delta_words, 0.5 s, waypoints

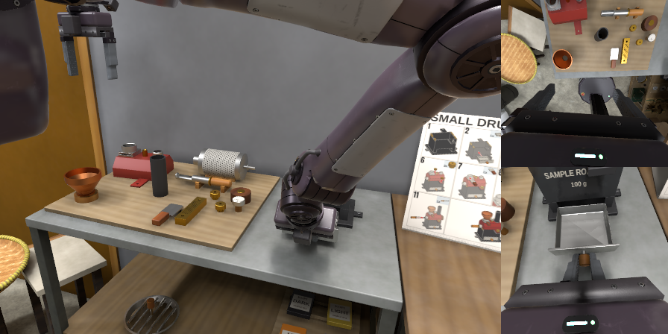R 131 402 645, 21 75 63, 95 0 -31, 19. L -350 86 794, 0 100 0, 90 0 -43, 110. Base. Camera 439, 1 36 93, 100 -2 0

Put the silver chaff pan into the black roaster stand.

R right 1 away 2 tipaway 0 close 19 L near 1 B500500500
